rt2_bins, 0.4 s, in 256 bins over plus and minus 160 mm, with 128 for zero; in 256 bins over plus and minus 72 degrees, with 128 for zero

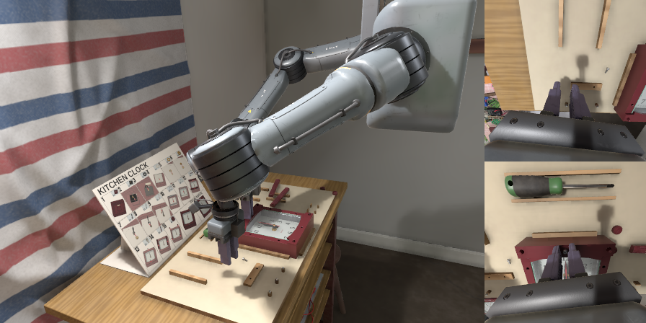R 460 0 79, 0 -1 -100, 15 -99 1, 17. L 388 273 116, 0 0 -100, -15 -99 0, 21. Base. Camera -9 960 697, 41 -83 -37, -90 -42 -6

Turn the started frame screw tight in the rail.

0 127 128 128 128 128 219 210 128 128 128 128 128 128 198 128 128 128
